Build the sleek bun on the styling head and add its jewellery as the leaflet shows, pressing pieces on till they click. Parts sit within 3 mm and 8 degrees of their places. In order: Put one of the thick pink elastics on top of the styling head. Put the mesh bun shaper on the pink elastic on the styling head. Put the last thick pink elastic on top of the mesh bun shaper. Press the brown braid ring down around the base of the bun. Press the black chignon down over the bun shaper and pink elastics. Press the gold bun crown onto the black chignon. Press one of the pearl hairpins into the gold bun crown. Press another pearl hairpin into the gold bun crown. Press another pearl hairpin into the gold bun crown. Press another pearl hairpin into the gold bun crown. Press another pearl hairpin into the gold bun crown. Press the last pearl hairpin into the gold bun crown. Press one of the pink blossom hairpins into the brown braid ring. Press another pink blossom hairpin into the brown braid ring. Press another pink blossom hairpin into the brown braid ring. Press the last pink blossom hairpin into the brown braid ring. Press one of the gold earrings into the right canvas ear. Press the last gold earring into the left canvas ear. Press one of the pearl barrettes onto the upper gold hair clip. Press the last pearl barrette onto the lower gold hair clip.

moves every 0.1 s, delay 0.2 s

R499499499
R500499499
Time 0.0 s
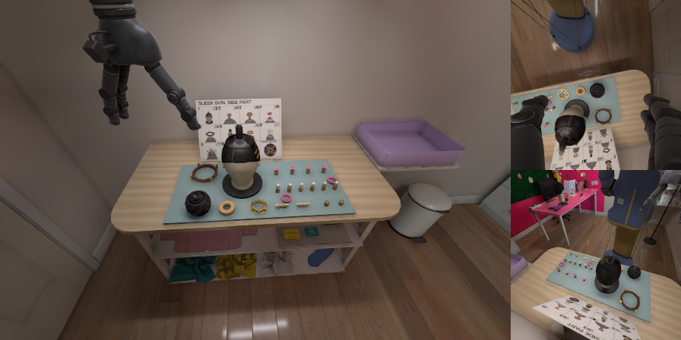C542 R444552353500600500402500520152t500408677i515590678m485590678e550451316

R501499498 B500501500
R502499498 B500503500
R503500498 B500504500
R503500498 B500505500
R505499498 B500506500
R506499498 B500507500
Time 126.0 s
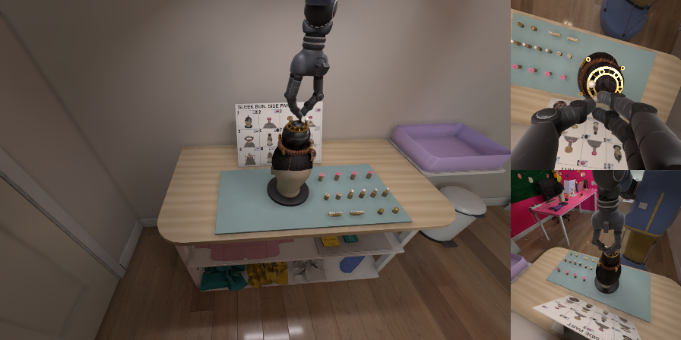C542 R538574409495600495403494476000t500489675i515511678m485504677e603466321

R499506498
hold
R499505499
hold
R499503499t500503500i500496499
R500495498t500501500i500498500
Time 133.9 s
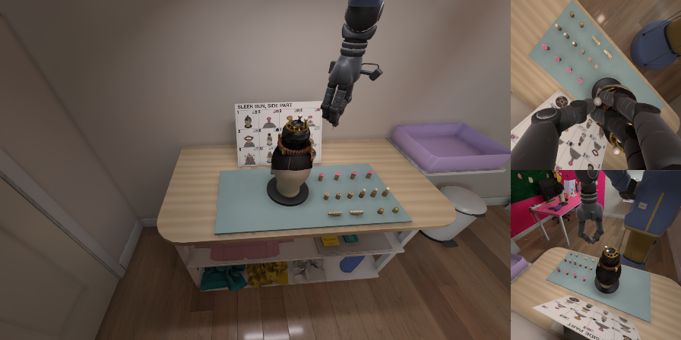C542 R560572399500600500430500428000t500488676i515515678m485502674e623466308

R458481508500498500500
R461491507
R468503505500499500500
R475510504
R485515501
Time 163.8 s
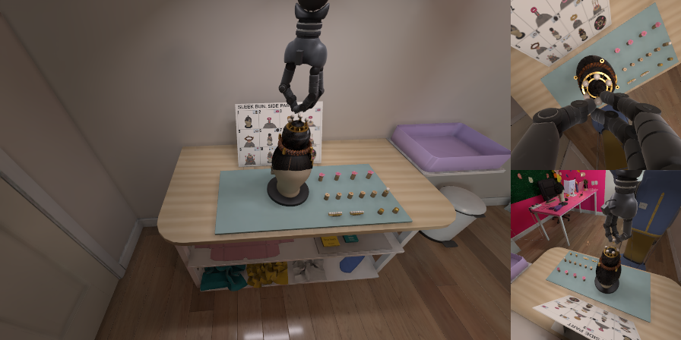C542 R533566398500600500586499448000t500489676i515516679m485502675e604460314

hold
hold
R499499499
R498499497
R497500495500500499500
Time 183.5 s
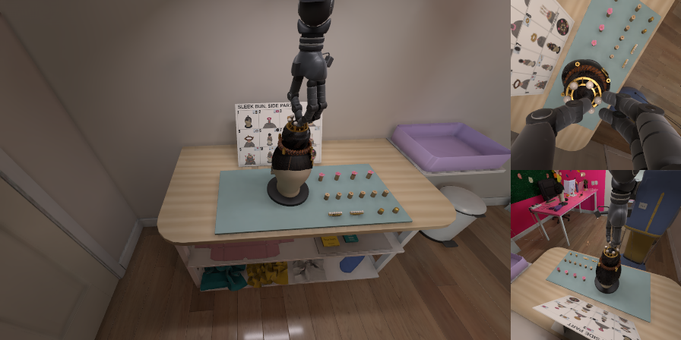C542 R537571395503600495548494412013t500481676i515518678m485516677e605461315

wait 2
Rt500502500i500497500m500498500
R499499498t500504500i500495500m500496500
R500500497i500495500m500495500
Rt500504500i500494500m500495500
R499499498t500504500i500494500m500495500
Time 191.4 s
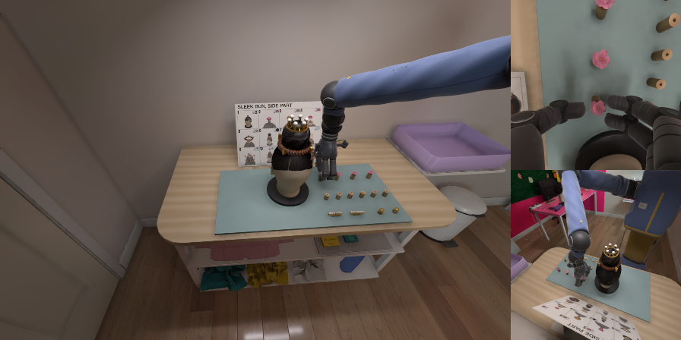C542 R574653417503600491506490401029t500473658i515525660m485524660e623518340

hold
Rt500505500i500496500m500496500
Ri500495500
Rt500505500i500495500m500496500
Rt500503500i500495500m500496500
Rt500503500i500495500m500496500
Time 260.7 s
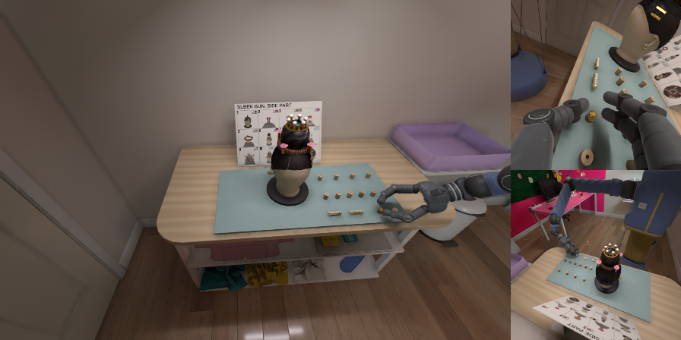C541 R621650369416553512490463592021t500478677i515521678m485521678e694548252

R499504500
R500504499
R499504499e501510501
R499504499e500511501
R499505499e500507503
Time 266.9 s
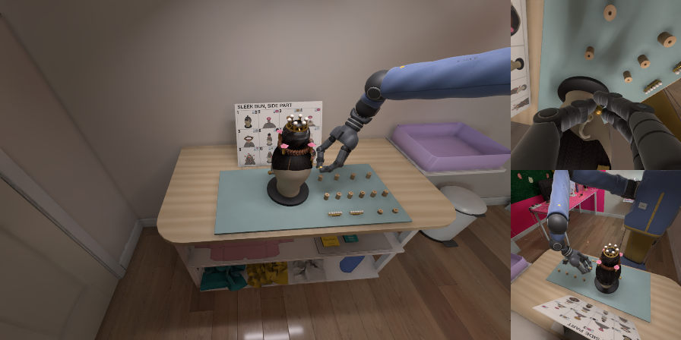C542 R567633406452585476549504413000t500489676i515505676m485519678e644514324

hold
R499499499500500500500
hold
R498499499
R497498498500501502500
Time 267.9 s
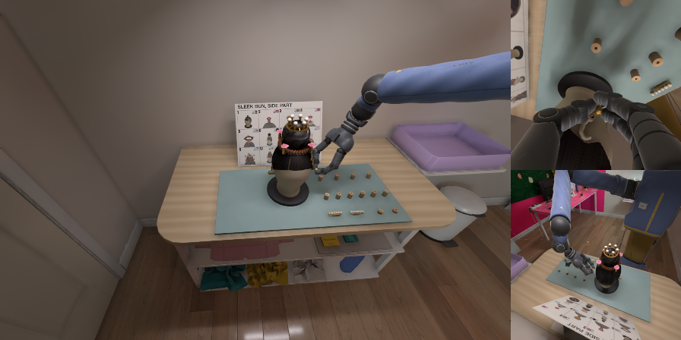C542 R562634405449583478551508414000t500489676i515505676m485519678e646517324

R494499497
R494498498500501501500
R494498499
R494499499
R494499499
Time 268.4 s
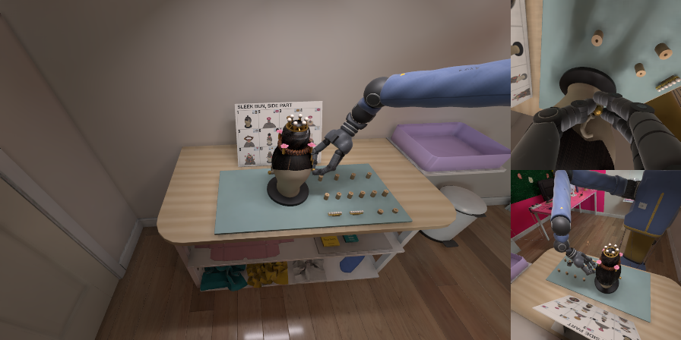C542 R560634405446581479548510413000t500489676i515505676m485519678e648519323

R494499499
R494498499
R493498499
R499499499
hold
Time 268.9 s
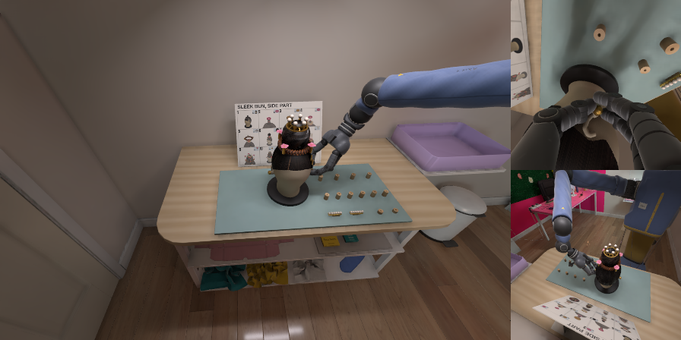C542 R558634405446581479548509413000t500489676i515505676m485519678e648520323

hold
hold
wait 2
R499498499m500490496
Rt500502500m500495499
R500498498t500499500i500501500m500501500
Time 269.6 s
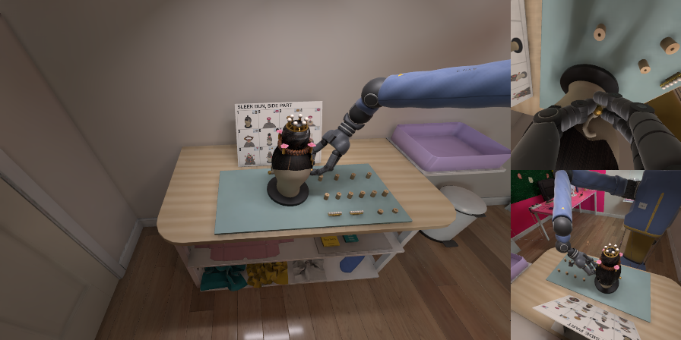C542 R558634404445581479548510413000t500489676i515505676m485519678e648520323

R500498497t500498500i500502500m500502500
R499499497t500497499i500504500m500503499
R499499497t500497499i500505500m500504500
R500498497t500493500i500510501m500504500
R503498499t500492500i500510502m500501500
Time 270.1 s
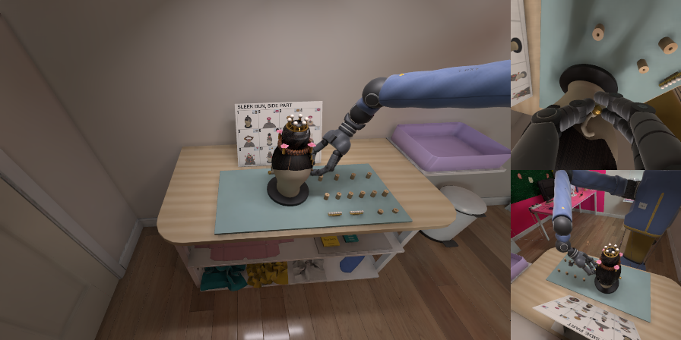C542 R558634404446581479548510413006t500486676i515507676m485521678e648520322

R506498501t500493500i500508502m500498500
R509499504t500498500m500496500
R507500507t500501500
R505500509i500502500
R501500510
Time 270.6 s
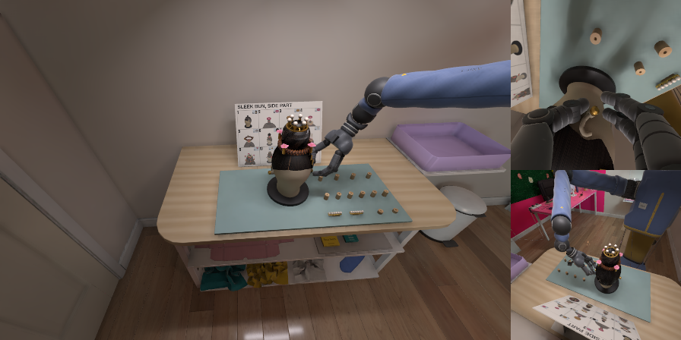C542 R561634404445581479548510413020t500477676i515518678m485522678e649520322

R499499509
R497499505
R495499501
R492499499
R489499498
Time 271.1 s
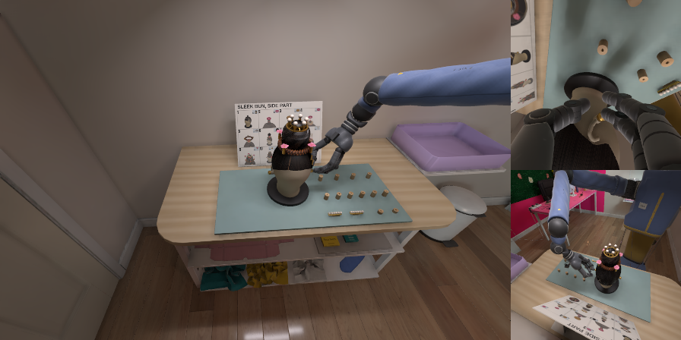C542 R562635409445581479548509413018t500479676i515519678m485520678e646520325

R490499498m500498500
hold
R498498498m500496500
R501498498
R501499499
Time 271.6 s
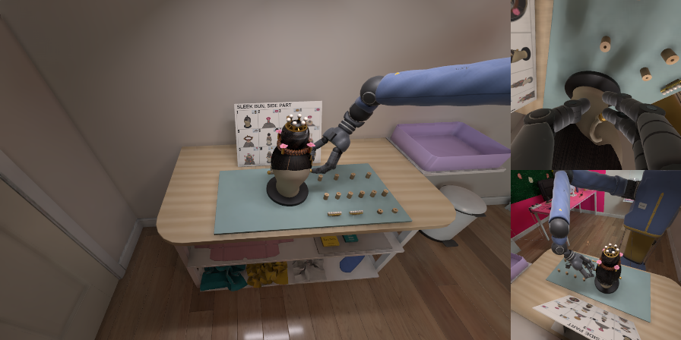C542 R559635409446581479548510413019t500479676i515519678m485522678e645520325

R500499499m500496499
hold
Rm500496499
R500499500t500495500i500505500m500501499
R509499500t500487500i500513500m500512499
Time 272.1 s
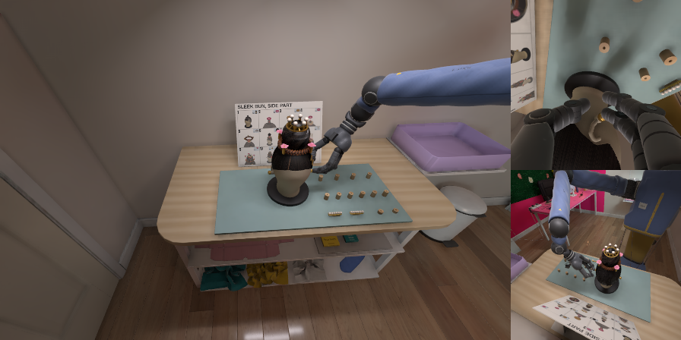C542 R561635409446581479548510413018t500479676i515519678m485520678e646520325

R519499500499501499500t500482500i500518500m500521499
R527498497496507496500m500517500
R530497492493514492500m500509500
R530497484491520488500
R527497479490523485500e515493483
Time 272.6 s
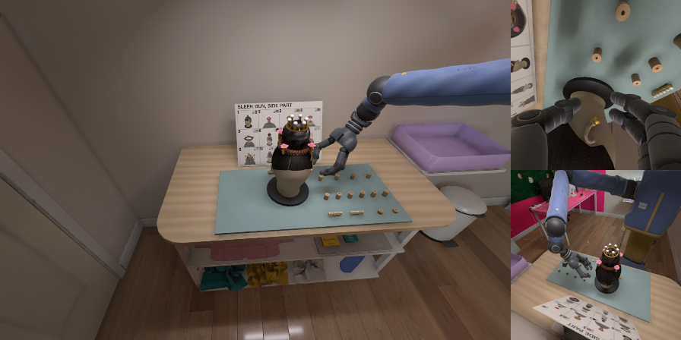C542 R568635409446582479545506411051t500463676i515535678m485536677e648520323

R523497475490526484500e516493481
R519497473490527485500e516494481
R516497472491528485500
R514498472492528486500
R513499472493528486500
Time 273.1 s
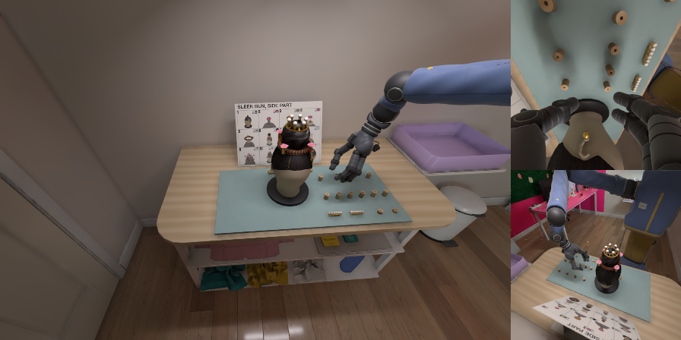C542 R582634398459590485501484401055t500460676i515538678m485538677e658516312

R511500472494528487500
R510501471495530487500e510498485
R510503470496530487500
R509505471497529488500
R510508472498528489500
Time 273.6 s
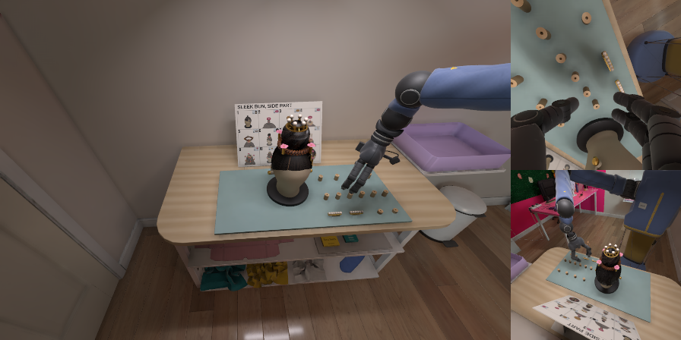C542 R590635384476597492447480418055t500460676i515538678m485538677e666515301

R509511474499526491500
R507513477500523492500e506506494
R505516482500520493500e503506499
R503517487500516494500e500506503
R502518491500512495500e501510504
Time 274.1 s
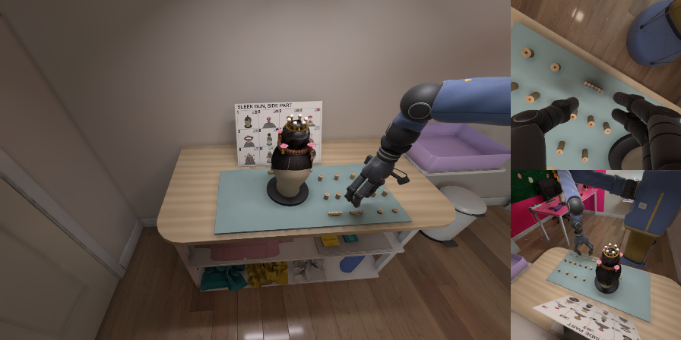C541 R596640370491600498412491454055t500460676i515538678m485538677e671517295

R500516495501508497500e499509505
R499509497e500507503
R499502499500501499500
hold
R499498499500500500500
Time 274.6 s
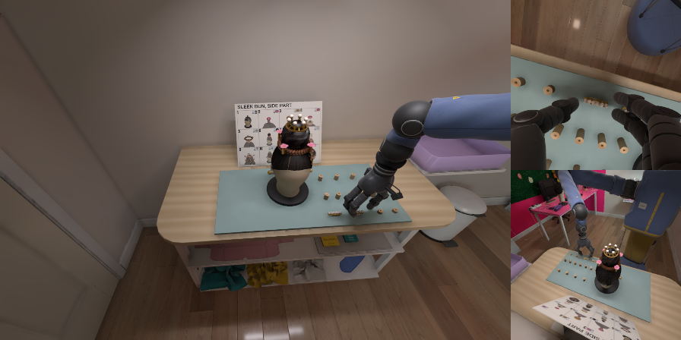C542 R597649367498600500404498472055t500460676i515538678m485538677e670520297

R499499499
R499502500
R499505501
R500506501
R500506500
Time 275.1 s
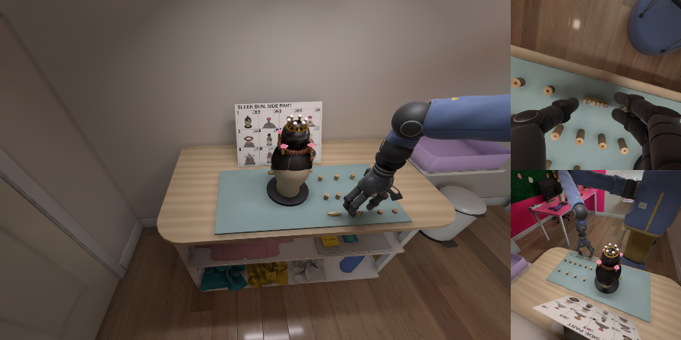C541 R597650367498600500404498472055t500460676i515538678m485538677e670521298

R499507499
R499507499
R499506500
R499505500
hold
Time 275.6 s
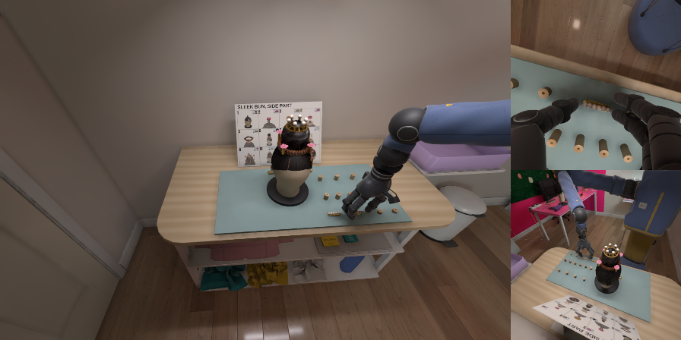C541 R597654367498600499404498472055t500460676i515538678m485538677e670524299

R499500499
hold
hold
Rt500508500i500492500m500493500
Rt500501500i500499500m500499500
Rt500506499i500496500m500496500
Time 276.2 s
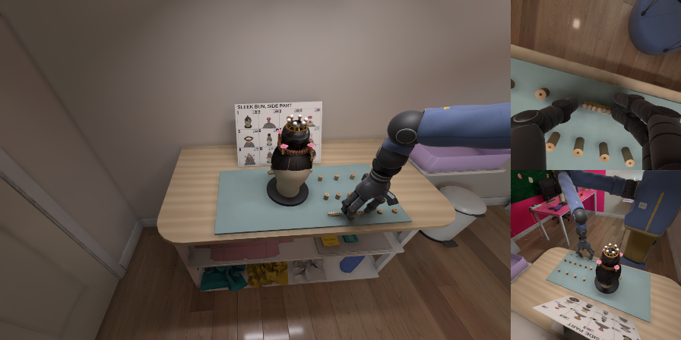C541 R597656367498600500404498472053t500462676i515537678m485537677e670525299

Rt500500501i500496500m500501500
Rt500499500
Ri500496500
Rt500503499i500499500m500499500
Rt500509498i500496499m500494499
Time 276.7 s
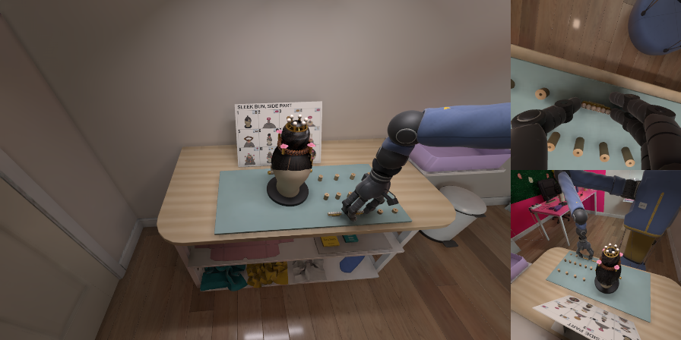C541 R597656367498600500404498472047t500463676i515531678m485536678e670525299

Rt500502500i500498500m500498500
Ri500499500
Rt500505499i500497499m500494499
Rt500511497i500493498m500490498
Rt500512497i500492498m500490498
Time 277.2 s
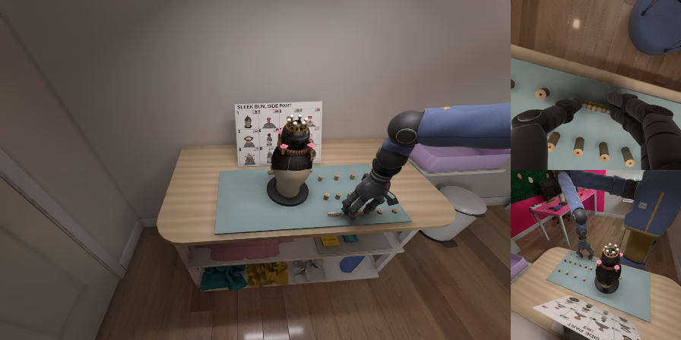C541 R597656367498600500404498472044t500466676i515528677m485536678e670525299

Rt500512497i500493499m500488498
Ri500495499m500486497
Rm500485497
Rt500511498i500498500m500484497
R499492499501499501500
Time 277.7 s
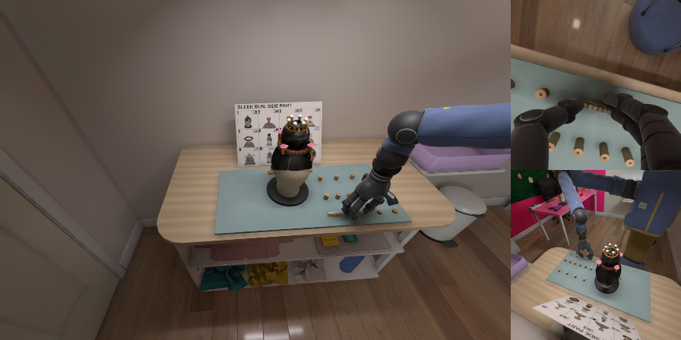C541 R598656367498600500404498472035t500470675i515519675m485536678e670525299

R499481499501497502500
R497469501503493506500t500512497i500498500m500483497e510490479
R492461505505486511500
R489457508508481516500t500510497i500499500m500485497
R486456512510477519500t500508498i500502501m500486497
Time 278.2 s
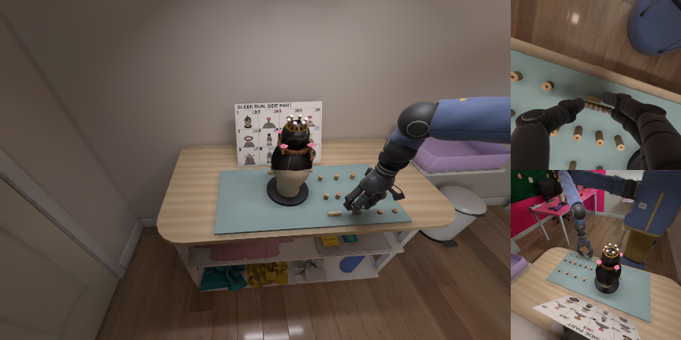C542 R596645368489599503408491462034t500471676i515517675m485537679e675521291

R483458514513475520500t500506498i500503501m500487497
R481461516516475520500t500505499i500503501m500488498e519513465
R480463515518476520500t500505499i500503501e518516467
R480465516520478519500m500487497e516519471
R478467516522479519500i500501500e514522475
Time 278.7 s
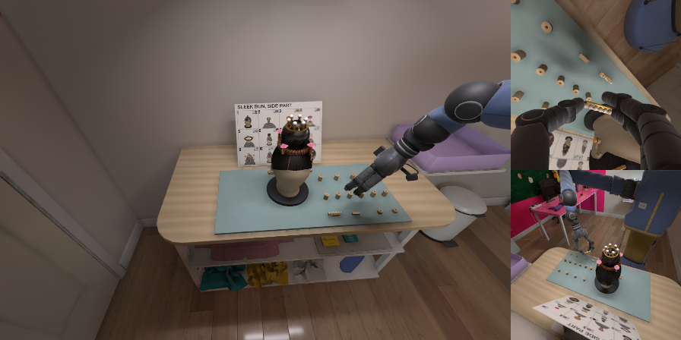C541 R588626375457590512435479427036t500469676i515519676m485536679e683524276

R476469516523480519500m500489498e511523481
R474472516523482517500
R472477517523486515500t500507498m500489498
R470484516521489514500
R470491515518491512500m500488497
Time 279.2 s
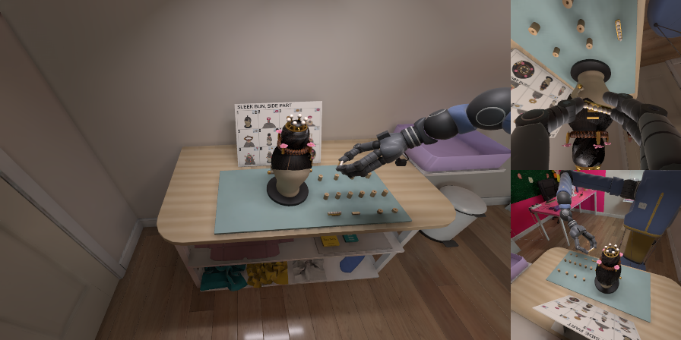C541 R575609384427565521470498405037t500469677i515520676m485536679e688532267

R472497512514493509500
R476504508510496506500e499513510
R483505504506499504500t500508498i500499500
R491502501m500488498
Rt500509497m500487497
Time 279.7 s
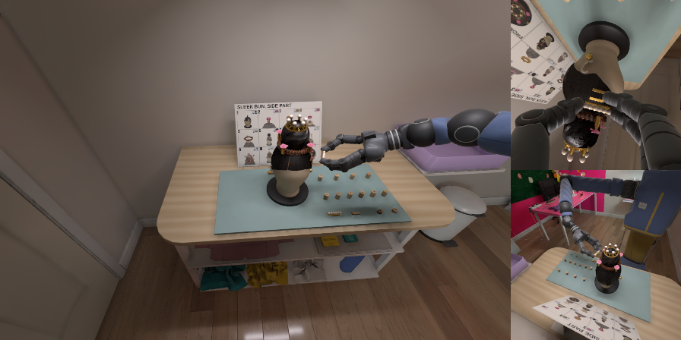C541 R561608391416548525482519403037t500469677i515520676m485535678e687541271

hold
Rt500508498m500488498
R498500500
R496501501t500509498m500487497
R495502501
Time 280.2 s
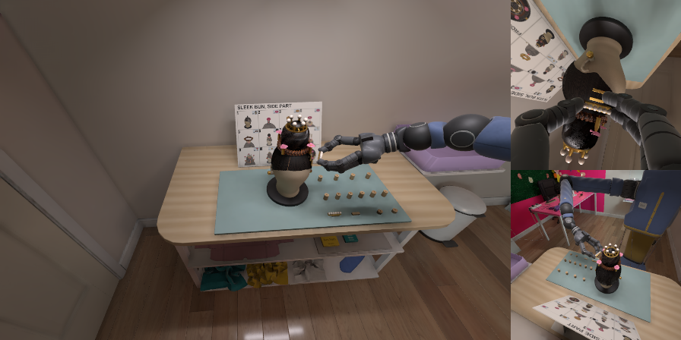C541 R560608391415546526481520404036t500469676i515519676m485536679e687542272

R495501500
R495501500501500501500t500507498m500488498
R495501500
R495502501i500501500m500489498
R494501501m500488497
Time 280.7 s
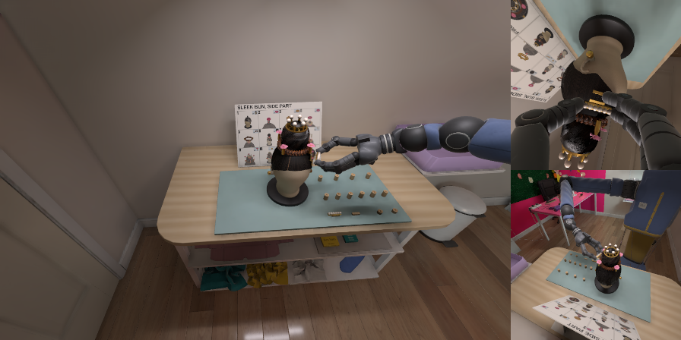C541 R558610392415545526481520404036t500469676i515519676m485536679e687543273

R494501501t500506498
R495501500m500487497
R495501500t500508498i500499500
R494501500t500511497i500498499m500486497
R494501501t500512497i500497499m500485497
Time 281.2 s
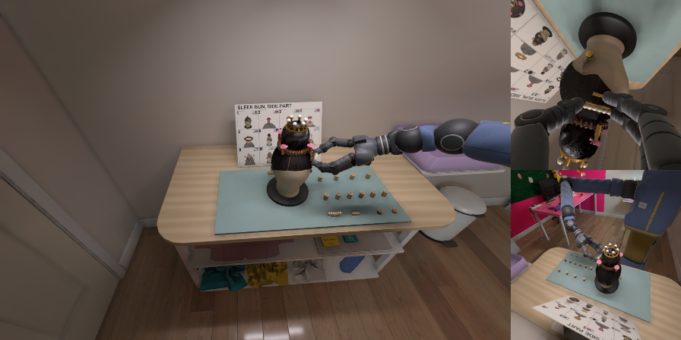C541 R556611392415545526481520404037t500468676i515520676m485535678e686544275

R494501501
R495502501
R499499499t500510497m500487497
hold
hold
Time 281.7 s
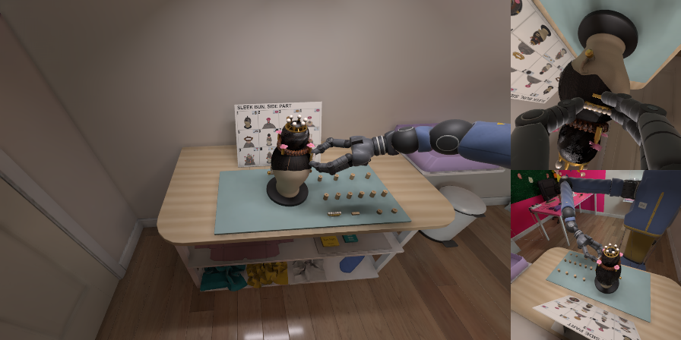C541 R555612393415545526481520404035t500469676i515517675m485536678e686544277

hold
hold
hold
Rt500513497i500498500m500482496
Rt500521493i500492497m500476493
Rt500522493i500492497m500475493
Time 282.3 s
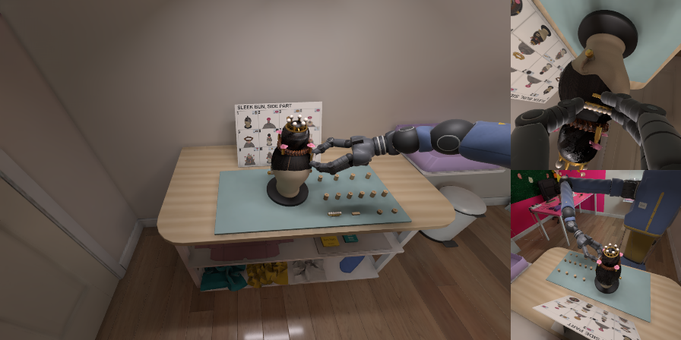C541 R555612393415545526481520404034t500469676i515517675m485536678e686544277

Rt500522492i500493497m500474493
R498499499i500497499
R497500499
R495501500
R494501500
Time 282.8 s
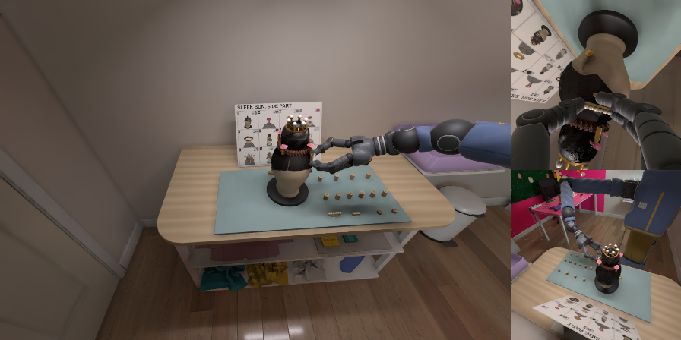C541 R555612393415545526481520404029t500471676i515509672m485536678e686544277

R493502500
R492503500
R498499499
hold
hold
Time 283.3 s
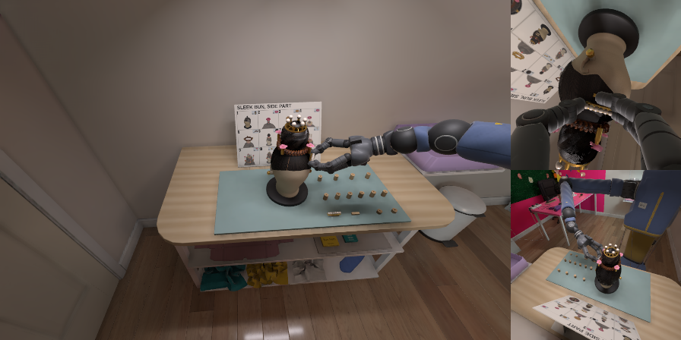C541 R554612393415545526481520404028t500472676i515508672m485537678e685545278

hold
Rt500519494m500472492
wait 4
Rm500473493
R499500499t500509497m500487497
Rt500499500m500500501
Rt500498500i500502500m500501500
Rt500498500i500503500m500503500
R499499499t500497500i500505501m500503500
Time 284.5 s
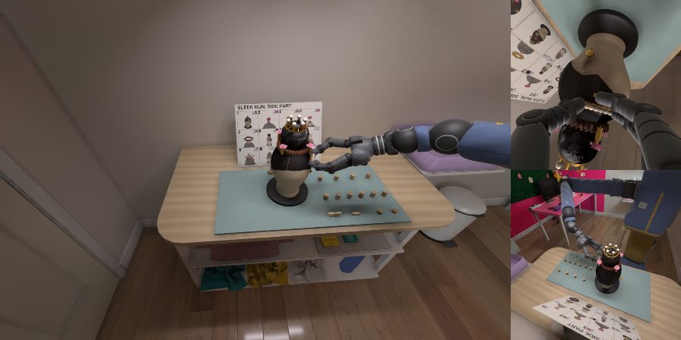C541 R554612393415545526481520404030t500471676i515508672m485538679e686545277

Rt500491500i500517503m500508499
Rt500491500i500524504
Ri500522504m500502499
Ri500516503m500497500
Ri500510502m500494500
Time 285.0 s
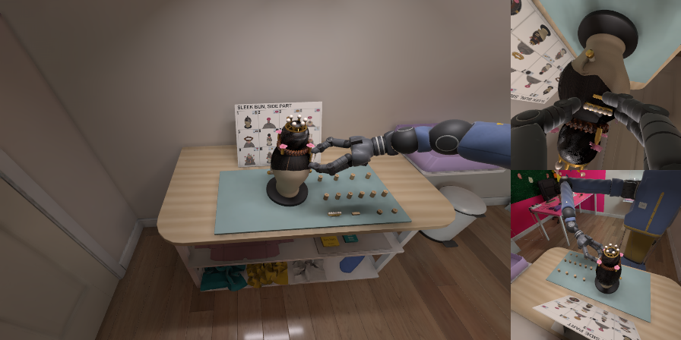C541 R554612393415545526481520404050t500462676i515523675m485545678e686545277

R498499499i500504501m500495500
R498499498
R498499497
R499499497
hold
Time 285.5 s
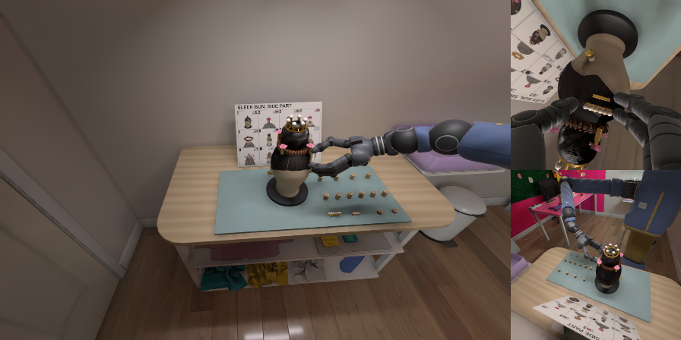C541 R554612393415545526481520404058t500459676i515539678m485540678e686545277

hold
R500498499i500499500m500499500
R507493496t500502500i500498500m500498500
R516489493499500499500t500506499i500495499m500495499
R522488490495502497500t500502500i500498500m500498500
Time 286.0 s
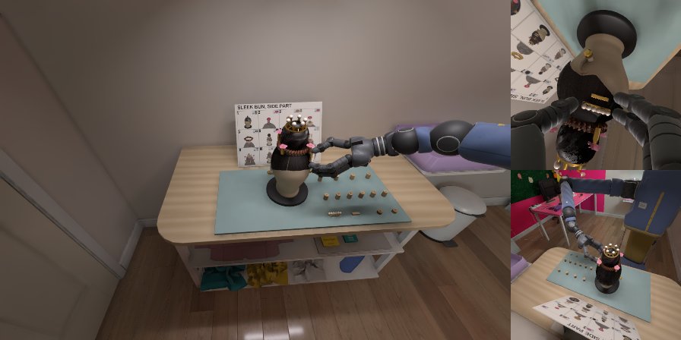C541 R554612392415545526481520404058t500459676i515539678m485540678e686545276

R524491488490504494500t500499500i500501500
R523498484484507491500t500497501m500501501e504483487
R522506481480510488500m500501500e501479492
R518515479478513486500e497479500
R514520479476516484500e494480509
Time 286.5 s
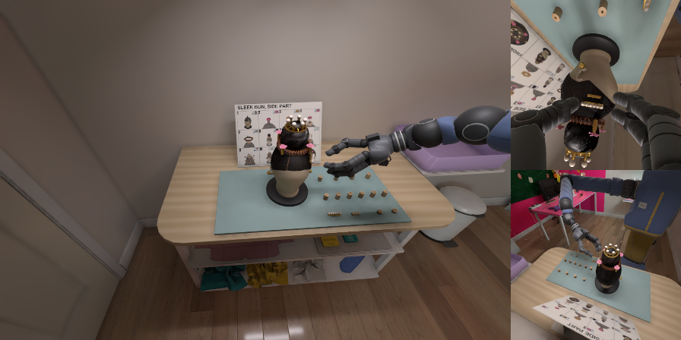C541 R567609386421557524474506404055t500461676i515538678m485538678e688540268

R510523480476518483500e490477517
R506525481477519482500
R503526482479520481500
R502527483481521480500
R501529484483522480500
